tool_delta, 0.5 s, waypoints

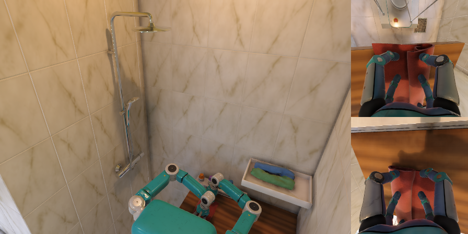R 242 1315 1127, -20 97 11, 28 16 -95, 59, tips 0 -36 123, 36 0 123, 0 37 123, -37 0 123. L 160 1316 965, -18 98 10, -95 -14 -29, 59, tips 0 35 123, 36 0 123, 0 -37 123, -37 0 123. Base. Camera 1357, 0 49 87, 100 0 0

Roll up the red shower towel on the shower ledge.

R487488473488512500484t500503500i494500499m500494499r505500499 L488512473511512500486t500493499i490500498m500510498r510500498
